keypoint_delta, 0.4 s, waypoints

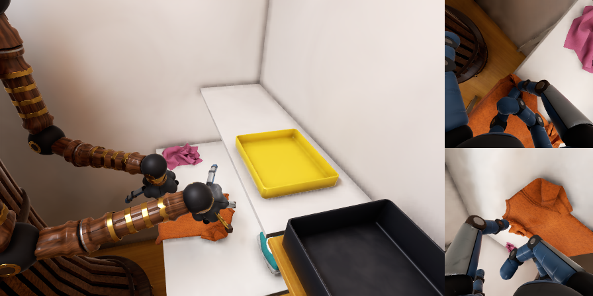R -17 716 618, 13 79 60, -99 7 11, 64, tips 0 -42 179, -26 0 113, 0 42 179, -139 0 161. L -224 777 718, -8 91 41, -24 -42 88, 0, tips 0 10 179, 139 0 161, 0 -9 178, 26 0 113. Camera 1615, 2 59 81, 100 -3 0

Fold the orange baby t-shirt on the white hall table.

R499502552499509493489505492t500499500i500500501m500500501r500500500 L494492509509510481509506479t500494496i500500499m500504498r499500500
